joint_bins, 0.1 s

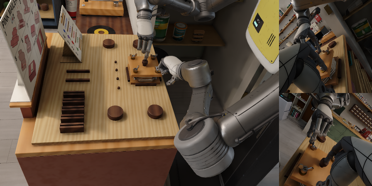R joints 10 43 -12 121 87 -83 -51, 460 -224 104, 0 19 -98, -1 98 19, 33, tips 13 17 134, 16 85 135, 7 48 81, -11 43 71. L joints 52 33 -103 122 -18 -47 78, 376 -108 83, 16 -31 -94, -42 84 -34, 31, tips 13 -17 135, 17 -82 135, 7 -47 80, -11 -44 71. Torso joints 820. Base. Camera 581 687 735, -10 -72 -69, -99 3 11

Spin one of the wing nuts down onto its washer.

128 128 128 128 128 128 128 75 128 128 128 128 128 128 128 128 128 128 128 128 134 131 128 132 132 128 129 77 128 128 128 127 127 128 128 128 128 128 128 128 128 128 128 128
